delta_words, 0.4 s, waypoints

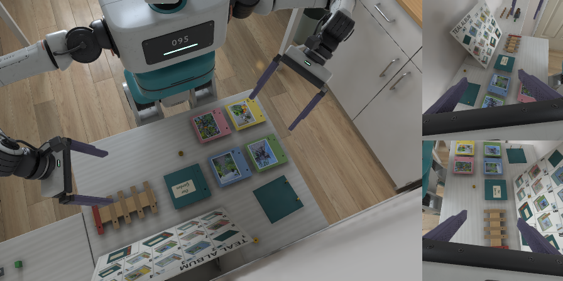R -266 792 259, 53 84 13, 23 0 -97, 128. L 191 714 430, -52 67 -53, -74 -4 68, 128. Base. Camera 1024, 3 90 43, 100 -3 0

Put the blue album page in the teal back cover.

R right 1 near 1 L right 0 B500500530
